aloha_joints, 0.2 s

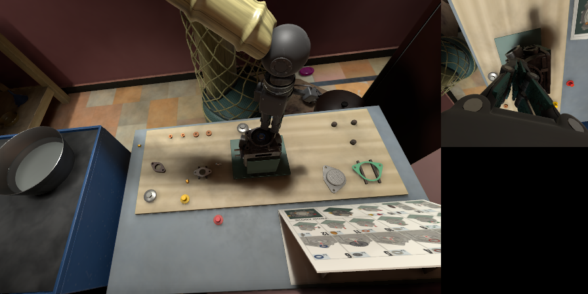R joints 146 63 10 109 105 58 9, 629 -537 178, 0 0 -100, 28 -96 1, 4. Torso joints 743. Camera 784 -843 670, -39 29 -87, 74 67 -10
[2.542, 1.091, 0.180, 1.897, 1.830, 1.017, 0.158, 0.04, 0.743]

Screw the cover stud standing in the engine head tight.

[2.551, 1.051, 0.145, 1.901, 1.869, 0.980, 0.594, 0.00, 0.743]
